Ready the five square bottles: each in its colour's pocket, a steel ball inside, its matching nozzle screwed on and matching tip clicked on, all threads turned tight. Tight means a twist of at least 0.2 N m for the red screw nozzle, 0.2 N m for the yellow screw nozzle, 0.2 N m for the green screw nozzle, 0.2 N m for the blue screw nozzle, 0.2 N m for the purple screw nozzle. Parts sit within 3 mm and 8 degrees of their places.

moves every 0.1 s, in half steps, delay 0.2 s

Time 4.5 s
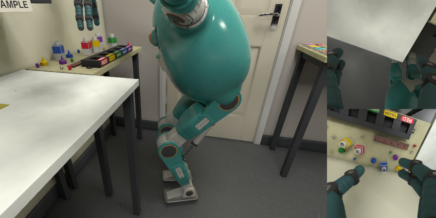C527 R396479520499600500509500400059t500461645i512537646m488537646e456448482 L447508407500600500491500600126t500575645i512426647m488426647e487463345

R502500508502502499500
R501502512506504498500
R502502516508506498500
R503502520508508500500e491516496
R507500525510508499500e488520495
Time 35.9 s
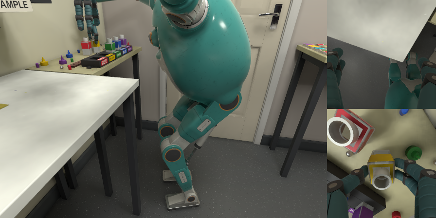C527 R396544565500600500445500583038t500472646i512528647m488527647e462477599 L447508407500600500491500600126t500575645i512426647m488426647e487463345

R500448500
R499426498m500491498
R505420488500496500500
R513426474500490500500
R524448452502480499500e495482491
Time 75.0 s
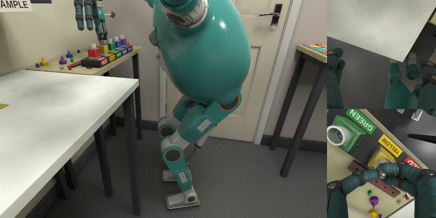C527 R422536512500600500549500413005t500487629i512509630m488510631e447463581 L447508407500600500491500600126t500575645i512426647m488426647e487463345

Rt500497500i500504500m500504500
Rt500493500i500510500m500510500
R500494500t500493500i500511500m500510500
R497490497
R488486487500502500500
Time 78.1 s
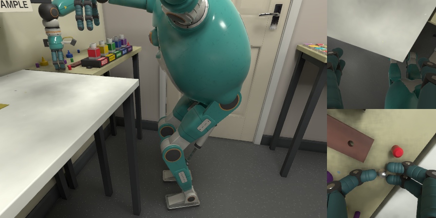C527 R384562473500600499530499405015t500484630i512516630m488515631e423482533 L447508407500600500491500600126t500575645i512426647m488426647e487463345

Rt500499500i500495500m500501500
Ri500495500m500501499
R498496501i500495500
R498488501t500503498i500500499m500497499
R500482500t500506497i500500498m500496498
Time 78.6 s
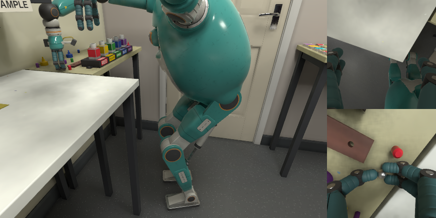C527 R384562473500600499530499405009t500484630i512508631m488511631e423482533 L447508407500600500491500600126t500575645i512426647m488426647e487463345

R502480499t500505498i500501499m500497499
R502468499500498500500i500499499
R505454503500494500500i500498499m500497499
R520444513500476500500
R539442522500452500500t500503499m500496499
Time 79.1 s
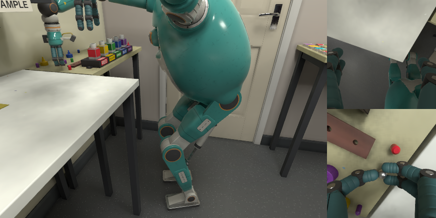C527 R384558473500600499530499405006t500486629i512509630m488510630e423479534 L447508407500600500491500600126t500575645i512426647m488426647e487463345

R557442534502430499500
R571442541501414498500i500497499m500496498
R577444545501406498500t500504498m500495498
R577452545501404498500t500505498
R574468542501408498500m500495497e526480557
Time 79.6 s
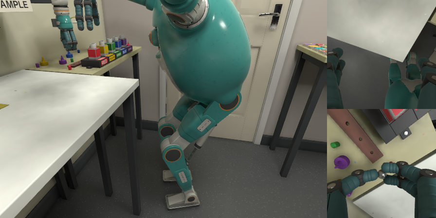C527 R396540480500600499573500432006t500486629i512508630m488510631e427470547 L447508407500600500491500600126t500575645i512426647m488426647e487463345

R569486539501418498500i500497499m500494497
R552502529502438499500
R531512516500462500500
R514512506499482498500
Rt500504498i500498499m500496498
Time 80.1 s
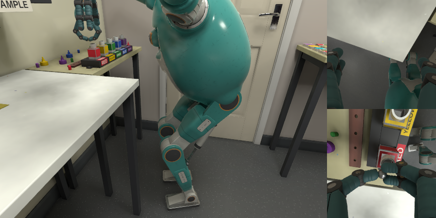C527 R415533490499600500600501504005t500487630i512507630m488510631e434466562 L447508407500600500491500600126t500575645i512426647m488426647e487464345

hold
hold
Rt500503499
Rt500497505i500504503m500501502
Rt500479515i500526517m500524516
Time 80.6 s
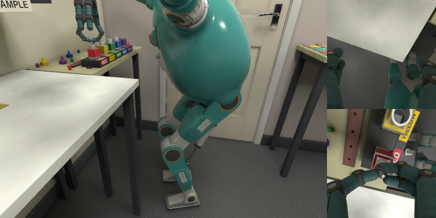C527 R417535491500600500599500512005t500487630i512507630m488510631e434467563 L447508407500600500491500600126t500575645i512426647m488426647e487464345

Rt500457518i500552519m500544520
Rt500448510i500553512m500555511
Ri500541503m500541502
Rt500481497i500519497
Rt500491497i500512496m500511497
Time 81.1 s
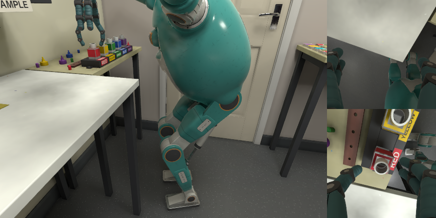C527 R417534491500600500599500512067t500456648i512540650m488539650e434467563 L447508407500600500491500600126t500575645i512426647m488426647e487464345

Rt500495498i500508498
Rt500496499
hold
R500496500t500505500i500496500m500496500
R498484501500496500500t500513500i500488500m500488500
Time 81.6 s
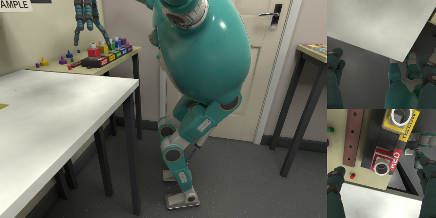C527 R417535491500600500599500512126t500425645i512574647m488573647e434467563 L447508407500600500491500600126t500575645i512426647m488426647e487464345

R492472502500490500500t500512500
R476470502500472500500t500510499i500490499m500490499
R460478505502454499500t500507500i500490500m500490500
R448494506502440499500t500506500i500489500m500489500
R441510506500430500500t500505500i500489500m500488500e489516491
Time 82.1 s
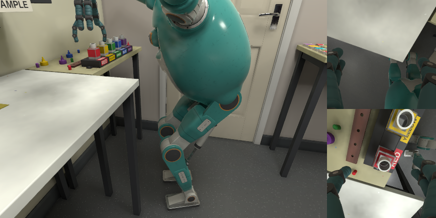C527 R414530491500600500597500523106t500438646i512561647m488561647e434466563 L447508407500600500491500600126t500575645i512426647m488426647e487464345

R438522507499426498500t500506500i500489500m500489500
R436530507499424498500t500507500i500489500m500489500
R436536507500424500500t500508500i500489500m500488500
R436534507499424502500t500509500i500488500m500488500
R438534507498424501500t500509500i500495500m500495500
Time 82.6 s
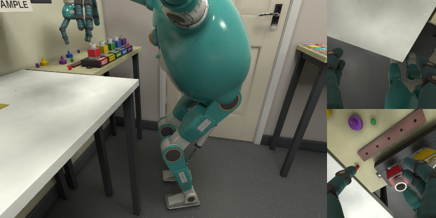C527 R398533494501600500564499577080t500447646i512544647m488544647e431472560 L447508407500600500491500600126t500575645i512426647m488426647e487463345

R438536509500424500500t500509500i500495500m500495500
R439536506500428500500t500509500i500496500
R445530505500434500500t500503499i500496499m500496499
R460522505501450502500t500514497i500487497m500487497e493514481
R476514504501470502500t500502500i500499500m500499500e497502488
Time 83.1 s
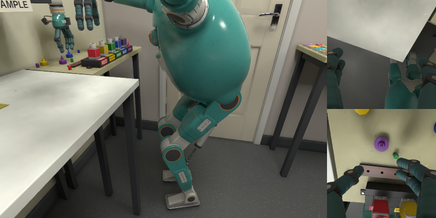C527 R381543496501600500499500600055t500461646i512534647m488533647e426481554 L447508407500600500491500600126t500575645i512426647m488426647e487463345

R490504501498486501500t500512498i500493499m500494499
Rt500498501i500505501m500506501
Rt500498501
R500500500501500502500
hold
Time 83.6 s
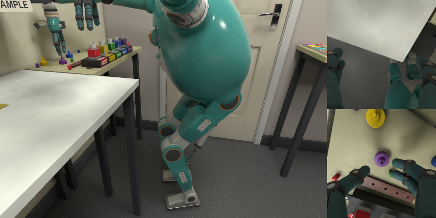C527 R375546497501600500473500596038t500472644i512526646m488526646e425483551 L447508407500600500491500600126t500575645i512426647m488426647e487463345

hold
R498524499t500504500i500496500m500496500
R497548497t500505500
R498552499t500505500i500495500m500496500
R498540501t500505500i500496500m500496500
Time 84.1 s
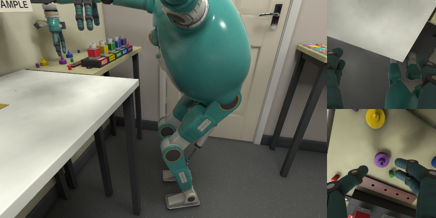C527 R374548497500600500473500596045t500468646i512530646m488531646e425484551 L447508407500600500491500600126t500575645i512426647m488426647e487463345

R500522500t500505500i500496500m500496500
R502508499t500505500i500496500m500496500
Rt500505500i500496500m500496500
Rt500505500i500496500m500496500
Rt500500499i500496500m500501500
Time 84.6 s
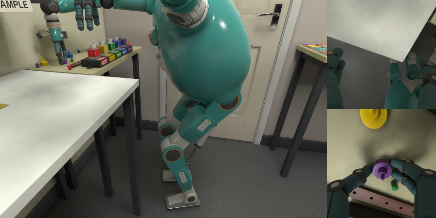C527 R374557496500600500473500596031t500476646i512524646m488524646e424489550 L447508407500600500491500600126t500575645i512426647m488426647e487463345

Rt500503499i500498500m500498500
R500494500t500510497i500495498m500493498
R500488500t500512496i500493497m500491497
R500488500t500509497i500494498m500493498
R500490500t500510497i500493498m500492498
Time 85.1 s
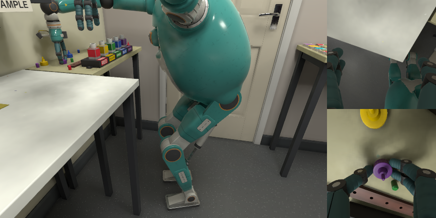C527 R374557496500600500473500596027t500479645i512521647m488523647e424488550 L447508407500600500491500600126t500575645i512426647m488426647e487463345

R501484502
R504478505500496500500
R518474520500486500500
R532472541499476498500
R546470562499464498500
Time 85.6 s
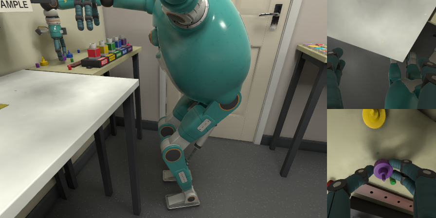C527 R375552497500600500472500596026t500480645i512521646m488523646e425486551 L447508407500600500491500600126t500575645i512426647m488426647e487463345

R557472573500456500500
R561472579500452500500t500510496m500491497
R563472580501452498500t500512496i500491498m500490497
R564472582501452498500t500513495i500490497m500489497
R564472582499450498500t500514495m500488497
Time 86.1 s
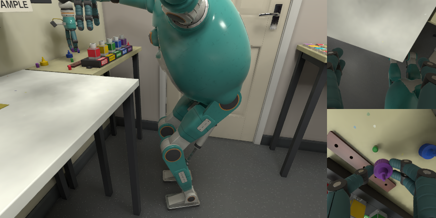C527 R388544513499600500440500580025t500480645i512521646m488523646e434481572 L447508407500600500491500600126t500575645i512426647m488426647e487463345

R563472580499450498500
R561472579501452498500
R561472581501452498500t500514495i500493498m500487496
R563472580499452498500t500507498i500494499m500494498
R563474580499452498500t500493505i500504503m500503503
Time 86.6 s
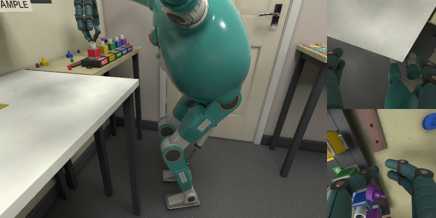C527 R405536536499600500410499545007t500490642i512513644m488515644e453477593 L447508407500600500491500600126t500575645i512426647m488426647e487463345

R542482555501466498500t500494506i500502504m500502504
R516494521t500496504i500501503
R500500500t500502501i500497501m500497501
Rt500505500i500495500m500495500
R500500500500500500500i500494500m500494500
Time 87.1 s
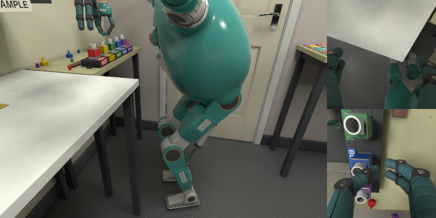C527 R419531552500600500401500513007t500489645i512513647m488513647e472474603 L447508407500600500491500600126t500575645i512426647m488426647e487463345

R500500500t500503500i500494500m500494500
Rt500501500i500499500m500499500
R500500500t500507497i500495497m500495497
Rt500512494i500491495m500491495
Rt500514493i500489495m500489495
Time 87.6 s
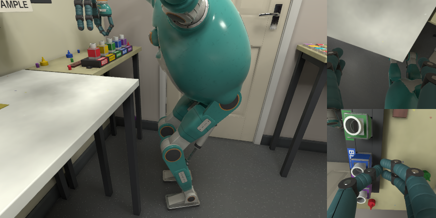C527 R418531552500600500401500513000t500494645i512506647m488507647e472474603 L447508407500600500491500600126t500575645i512426647m488426647e487463345

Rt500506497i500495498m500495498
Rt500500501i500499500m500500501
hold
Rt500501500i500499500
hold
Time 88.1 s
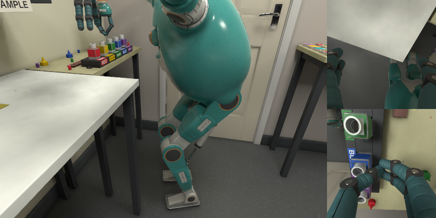C527 R418531552500600500401500513000t500497644i512504646m488505646e472474603 L447508407500600500491500600126t500575645i512426647m488426647e487463345

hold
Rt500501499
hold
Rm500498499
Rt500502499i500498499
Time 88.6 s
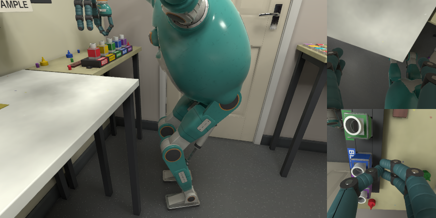C527 R418531552500600500401500513000t500496645i512505646m488506646e472474603 L447508407500600500491500600126t500575645i512426647m488426647e487463345

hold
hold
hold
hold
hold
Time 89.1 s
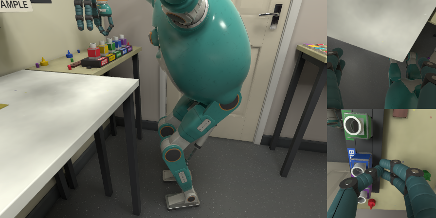C527 R418531552500600500401500513000t500496645i512505646m488505646e472474603 L447508407500600500491500600126t500575645i512426647m488426647e487463345

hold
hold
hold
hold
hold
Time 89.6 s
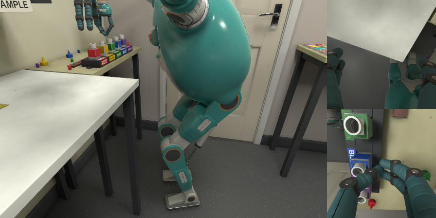C527 R418531552500600500401500513000t500496645i512505646m488505646e472474603 L447508407500600500491500600126t500575645i512426647m488426647e487463345

hold
R489500507500502500500t500499500i500501500m500501500
R478500518t500488501i500511501m500511501
R459510532500506500500t500477501i500520501m500520501
R444520544500510500500t500474500i500524500m500524500
R433528551500510500500t500482500
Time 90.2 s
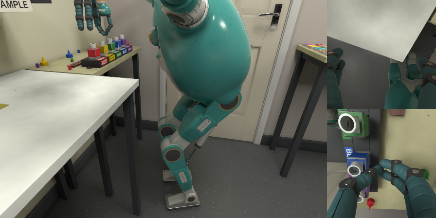C527 R416531553500600500401500513000t500493645i512507646m488508646e471474603 L447508407500600500491500600126t500575645i512426647m488426647e487463345

R428534557500510500500
R428536557500510500500
R428536555501512502500
R432534554501512502500
R439532550501510502500
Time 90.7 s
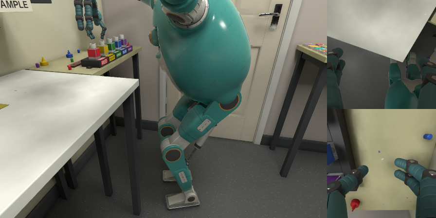C527 R398539568501600500403501523046t500468646i512531646m488531646e464478600 L447508407500600500491500600126t500575645i512426647m488426647e487463345

R454524535501506502500
R471514522501504502500
R486506510
hold
hold
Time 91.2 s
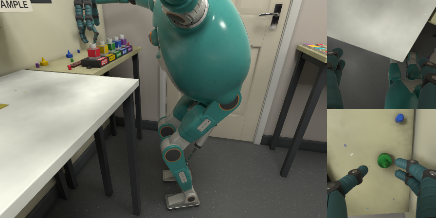C527 R384546579500600500405500531047t500467646i512531646m488531646e456483596 L447508407500600500491500600126t500575645i512426647m488426647e487463345

hold
R500524500t500505500i500496500m500496500e498500499
R500546500i500495500m500495500
R500550500t500506500
R500542500t500506500i500495500m500495500
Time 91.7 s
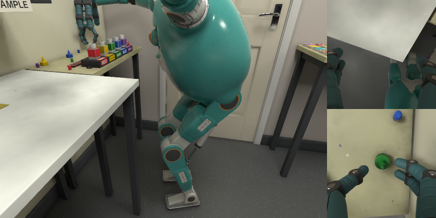C527 R383550580500600500405500531043t500470646i512530646m488530646e456483596 L447508407500600500491500600126t500575645i512426647m488426647e487463345

R500524500t500506500i500495500m500495500
Rt500506500
Rt500506500i500495500m500495500
Rt500501500i500496500m500501500
Rt500502499i500499500m500499500
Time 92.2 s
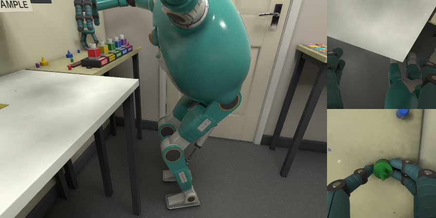C527 R383557580500600500405500531029t500478646i512523646m488524647e455486596 L447508407500600500491500600126t500575645i512426647m488426647e487463345

Rt500508497i500496498m500495498
R500494500t500514495i500493497m500490497
R502488499t500512496
R508486492500494500500
R518484481500484500500i500492498
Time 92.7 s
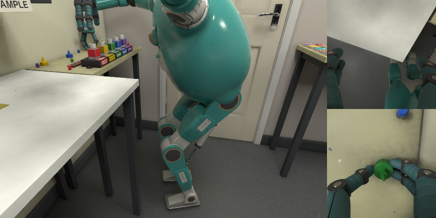C527 R383557580500600500405500531026t500480645i512522646m488523646e455486596 L447508407500600500491500600126t500575645i512426647m488426647e487463345

R534472464500472500500
R550462449500460500500t500511496
R558456440500452500500m500490497
R561454436499450498500t500513495i500490497m500489497
R561454436499450498500t500515495i500489497m500488497
